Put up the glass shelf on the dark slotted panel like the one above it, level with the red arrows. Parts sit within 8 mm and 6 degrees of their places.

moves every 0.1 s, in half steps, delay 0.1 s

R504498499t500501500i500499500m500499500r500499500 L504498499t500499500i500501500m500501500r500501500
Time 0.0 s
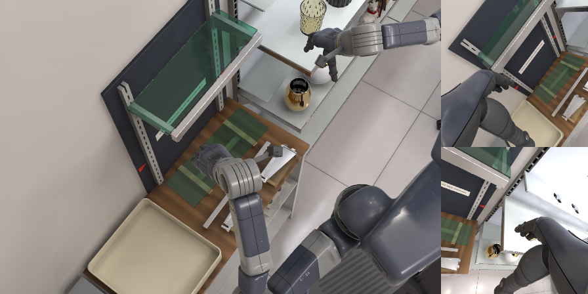C563 R551798457500600500449500586096t515488623i521606624m504606625r487607622l472604602e633772466 L484791374500600500552500414096t515512623i521394624m504394625r487393622l472396602e503794296

R507502500498500504500t500509501i500491501m500491500r500491500l500493504 L507502502502502499500t500491501i500509501m500509500r500509500l500507504
R510504500494498509500t500512501i500487501m500488500r500488500l500491505 L509510508505504496500t500488501i500513501m500512500r500512500l500509505
R516510501490494520500t500515501i500487501m500488500r500488500l501491504 L513524518507508492500t500485501i500514501m500512500r500512500l501509504
R522516499485492529500t500513500i500488500m500488500r500488500l501490504 L521536527510512487500t500487500i500512500m500512500r500512500l501510504
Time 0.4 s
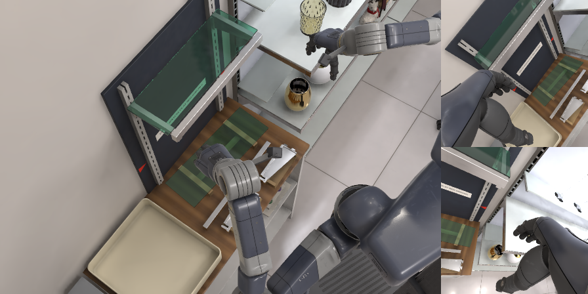C563 R552799456492600495447500585078t515501624i521592626m504595625r488595622l472595607e637776468 L486794376504600503549501413078t515500624i521408626m504406625r488405622l472404607e502797297

R528522501479492536500t500512500i500489500m500488500r500488500l500492502 L524546535514516485500t500488500i500511500m500512500r500512500l500508502
R531526501477490542500t500506500i500490500m500488500r500488500l500491501e590598517 L525550539515518484500t500487500i500511500m500512500r500512500l500513501
R532526499477490545500t500505500i500496500m500495500r500495500e598610504 L526554541517518482500t500488500i500512500m500512500r500512500l500512500
R533526497475490544500t500504500i500497500m500495500r500496500l500495500 L527556539517518482500t500490500i500512500m500512500r500512500l500512500
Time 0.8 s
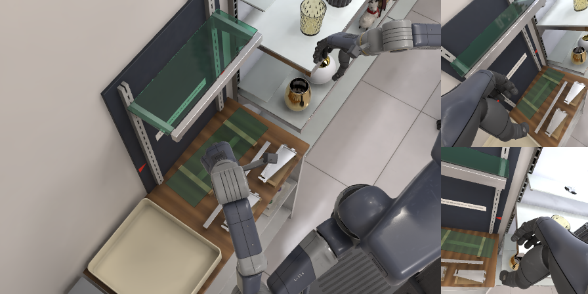C563 R557805456463590478442496581054t515511624i521580626m504581625r488581622l473584609e657797471 L491805385518598513537505407047t515484625i521423626m504421625r488421622l473420609e502812302

R530526497475488544500 L526556538517518482500t500492500i500506500m500505500r500505500l500505500e514568522
R529528498475488544500t500502500i500497500m500498500 L525554539516518481500t500498500i500504500m500505500r500505500l500505500e517564522
R527528499477490542500t500510499i500493499m500497499l500499500 L523552538516516481500t500497500m500504500e519564526
R524526499479492538500t500503500i500498500m500499500 L521548534515514484500t500497499i500504499m500502499r500503500e519558526
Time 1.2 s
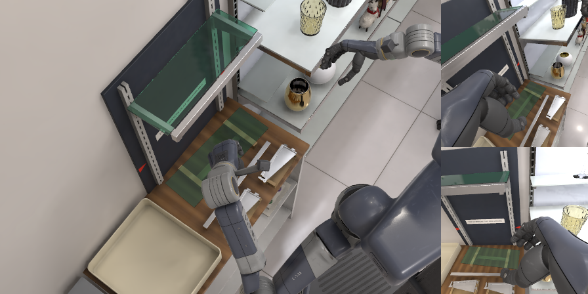C563 R562810455439568459437490577046t515517624i521576625m504578625r488579622l472581609e673826460 L497817395534592521525512404032t515477625i521430626m504429625r488429622l472427609e506827307

R519520498483492530500t500499500i500502500m500501500 L518538527512512489500t501490498i500506499m500503499e516544521
R513512498488494521500 L513526518508508491500t500499500i500499500m500501500e512528516
R509506498494498512500t500497500m500501500 L507514510505504496500t500502501m500500501
L504504502502502499500
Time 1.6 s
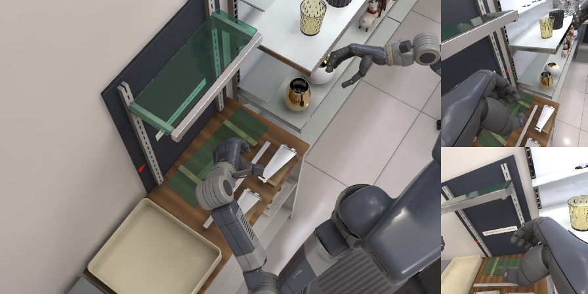C563 R564813455430552451436486576047t515516624i521578625m504579625r488579622l472581609e677840448 L500824400542587524520517403027t515473624i521432625m504431625r488430622l472428609e509835310

Li500499500
hold
R502500499
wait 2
R505500496 L503498498
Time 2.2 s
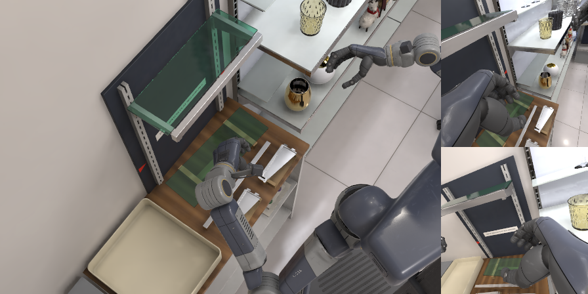C563 R564813455430552451436486576048t515515624i521578625m504579625r488579622l472581609e677840448 L500824400542587524520517403029t515475625i521431625m504430626r488430622l472428609e509835310

hold
L503498498
L503498498
hold
hold
